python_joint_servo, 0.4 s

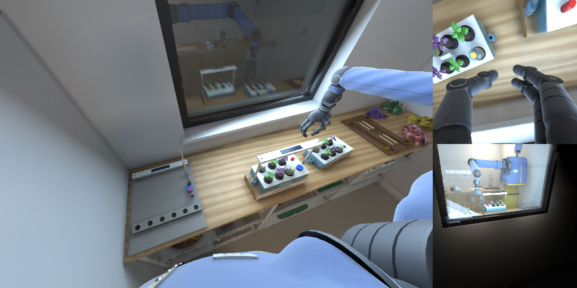R joints 102 72 -118 83 -74 5 23, 693 -749 222, 0 -1 -100, 21 98 -1, 28, tips 0 -25 177, 15 25 178, -15 25 178. Torso joints 931. Base. Camera 134 -29 886, 66 -14 -74, -21 -98 -1
arm.servo_j([1.776, 1.252, -2.060, 1.441, -1.285, 0.086, 0.397])
arm.gripper.move(0.028)
arm.move_thumb(0.000, -0.025, 0.177)
arm.move_index(0.015, 0.025, 0.178)
arm.move_middle(-0.015, 0.025, 0.178)
torso.move(0.931)
base.move(0.000, 0.000, 0.000)

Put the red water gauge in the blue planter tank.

arm.servo_j([1.824, 1.205, -2.077, 1.665, -1.300, 0.062, 0.445])
arm.gripper.move(0.021)
arm.move_thumb(0.000, -0.024, 0.177)
arm.move_index(0.015, 0.022, 0.178)
arm.move_middle(-0.015, 0.022, 0.178)
torso.move(0.924)
